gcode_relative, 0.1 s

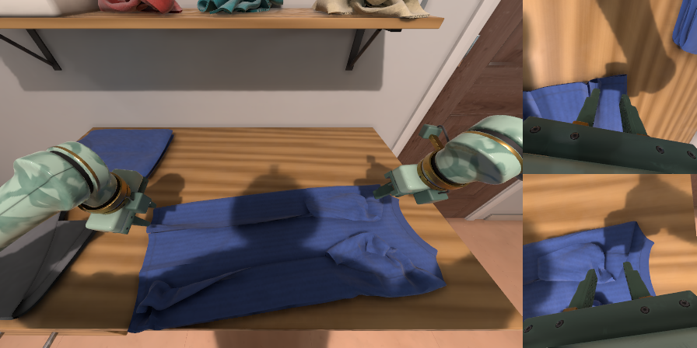R 515 -305 855, 40 4 -92, 11 -99 0, 43. L 475 267 829, 33 4 -94, 94 -10 33, 33. Base. Head 0 45. Camera 227 0 1205, 71 0 -70, 0 -100 0

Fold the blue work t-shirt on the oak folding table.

M100 (base) -0.2 -1.1 0.0
